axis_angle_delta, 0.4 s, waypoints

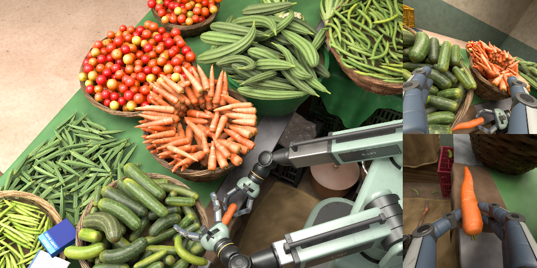R 535 165 26, 22 79 -58, 97 -10 22, 24, tips 0 -21 145, 12 20 147, -12 20 146. L 559 366 361, 85 -45 -27, -36 -87 34, 126, tips 0 75 145, 12 -74 147, -12 -74 147. Camera 189 888 1728, 30 -48 -83, -87 -49 -4

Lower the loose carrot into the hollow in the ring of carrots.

right position: -2.1 0.4 7.4; rotation: -0.24 -0.97 0.09 0.1; gripper: 0.9; thumb: 0.0 2.3 -1.0; index: 0.0 -1.9 -0.7; middle: 0.0 -1.9 -0.7
left position: 0.0 0.0 0.0; rotation: 0.39 0.91 0.11 0.1
